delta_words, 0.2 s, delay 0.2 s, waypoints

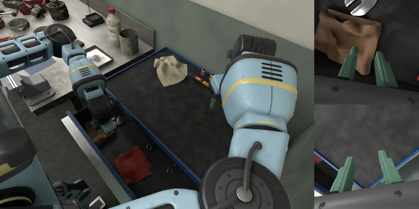R 206 439 358, -2 99 10, 98 1 18, 40. L -220 697 418, -13 98 15, 66 20 -73, 29. Base. Camera 761, 1 78 63, 100 -1 0

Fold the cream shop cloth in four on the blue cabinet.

R left 1 down 1 away 1 L right 3 up 32 away 1 tipaway 0 B500500500
